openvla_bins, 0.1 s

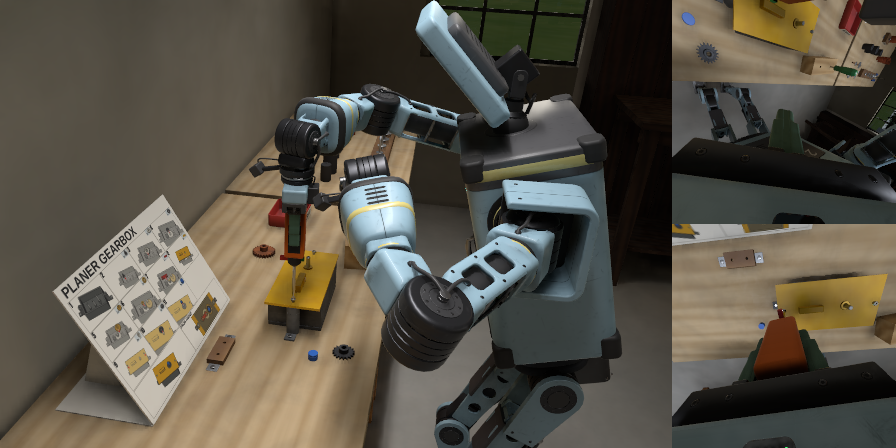R -85 22 1250, -5 90 43, 3 -43 90, 42. L 67 9 1188, 7 42 91, 17 -90 40, 0. Base. Camera 815, 4 -90 -44

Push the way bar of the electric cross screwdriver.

128 128 128 128 128 128 74 128 128 128 128 128 128 0 128 128 128
